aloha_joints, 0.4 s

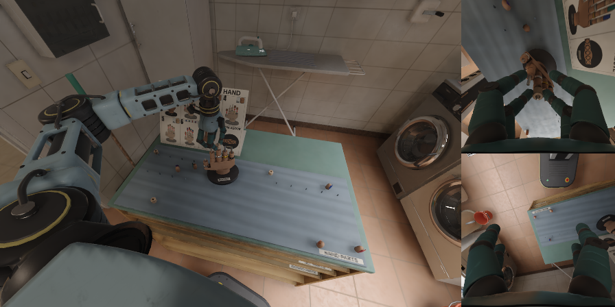R joints 0 133 35 114 -37 96 131, 334 -241 456, 0 0 -100, 0 100 0, 112, tips 19 -66 131, 19 66 131, -19 66 131, -19 -66 131. L joints 76 63 -75 103 -95 94 35, 472 300 196, 0 0 -100, 100 -6 0, 32, tips 19 24 131, 19 -24 131, -19 -15 134, -19 14 133. Torso joints 755. Base. Head 29 49. Camera 122 38 632, 58 31 -75, 48 -88 0
[1.335, 1.103, -1.303, 1.799, -1.664, 1.646, 0.617, 0.29, 0.019, 0.024, 0.131, 0.019, -0.024, 0.131, -0.019, -0.015, 0.134, -0.019, 0.014, 0.133, 0.001, 2.325, 0.607, 1.986, -0.645, 1.676, 2.285, 1.00, 0.019, -0.066, 0.131, 0.019, 0.066, 0.131, -0.019, 0.066, 0.131, -0.019, -0.066, 0.131, 0.755, 0.000, 0.000, 0.000, 0.499, 0.853]

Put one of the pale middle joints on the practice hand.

[1.322, 1.105, -1.308, 1.804, -1.672, 1.629, 0.619, 0.29, 0.019, 0.025, 0.131, 0.019, -0.024, 0.131, -0.019, -0.005, 0.130, -0.019, 0.005, 0.130, 0.001, 2.325, 0.607, 1.986, -0.645, 1.676, 2.285, 1.00, 0.019, -0.066, 0.131, 0.019, 0.066, 0.131, -0.019, 0.066, 0.131, -0.019, -0.066, 0.131, 0.755, 0.000, 0.000, 0.000, 0.498, 0.853]
